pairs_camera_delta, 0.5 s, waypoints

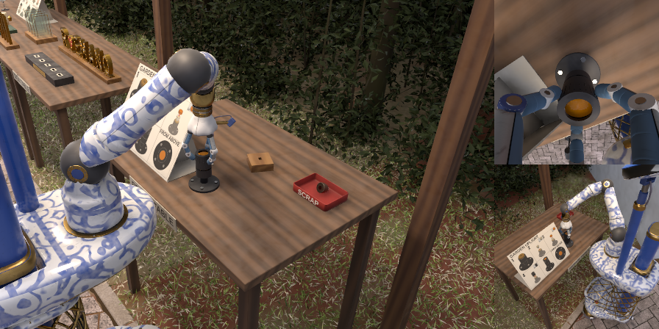R -142 -29 1408, -4 85 53, -34 49 -80, 50, tips 0 -31 147, 31 18 147, -27 16 146. Base. Camera 838, 3 -85 -53

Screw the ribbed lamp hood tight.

position x=+3 y=+3 z=+0 rotation rx=-2.0 ry=+41.0 rz=+25.6 grip=-19 thumb thumb_x=+0 thumb_y=+23 thumb_z=-9 index index_x=-28 index_y=-16 index_z=-12 middle middle_x=+25 middle_y=-16 middle_z=-13 | base forward=+0 left=+0 turn_left=+0.0
